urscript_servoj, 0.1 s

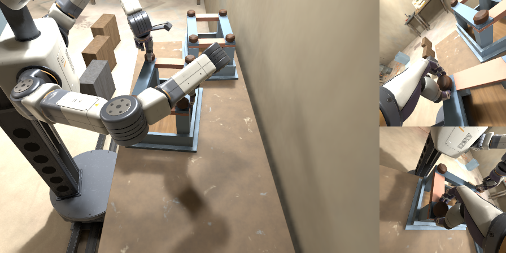R joints 102 42 -95 76 134 -105 -101, 515 -226 220, 0 0 -100, -78 63 0, 44, tips 15 17 125, 24 76 125, 6 76 125, -10 40 66, -21 39 59. L joints 132 13 -121 108 114 -99 161, 443 107 220, 0 0 -100, -11 -99 0, 44, tips 15 -17 124, 23 -76 126, 6 -76 126, -10 -40 66, -21 -40 59. Torso joints 550. Camera 380 -898 821, 16 67 -73, 97 -24 -1
servoj([1.7750, 0.7407, -1.6524, 1.3246, 2.3385, -1.8266, -1.7628]) # right
rq_move(138) # right
set_thumb([0.015, 0.017, 0.125]) # right
set_index([0.024, 0.076, 0.125]) # right
set_middle([0.006, 0.076, 0.125]) # right
set_ring([-0.010, 0.040, 0.066]) # right
set_little([-0.021, 0.039, 0.059]) # right
servoj([2.2992, 0.2208, -2.1054, 1.8862, 1.9971, -1.7220, 2.8109]) # left
rq_move(139) # left
set_thumb([0.015, -0.017, 0.124]) # left
set_index([0.023, -0.076, 0.126]) # left
set_middle([0.006, -0.076, 0.126]) # left
set_ring([-0.010, -0.040, 0.066]) # left
set_little([-0.021, -0.040, 0.059]) # left
set_torso([0.550])

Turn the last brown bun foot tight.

servoj([1.7736, 0.7431, -1.6511, 1.3219, 2.3387, -1.8199, -1.7520]) # right
rq_move(188) # right
set_thumb([0.016, 0.022, 0.124]) # right
set_index([0.023, 0.074, 0.125]) # right
set_middle([0.006, 0.074, 0.124]) # right
servoj([2.2994, 0.2226, -2.1032, 1.8915, 1.9878, -1.7195, 2.7997]) # left
rq_move(187) # left
set_thumb([0.015, -0.022, 0.124]) # left
set_index([0.023, -0.074, 0.125]) # left
set_middle([0.006, -0.074, 0.125]) # left
set_ring([-0.010, -0.040, 0.065]) # left
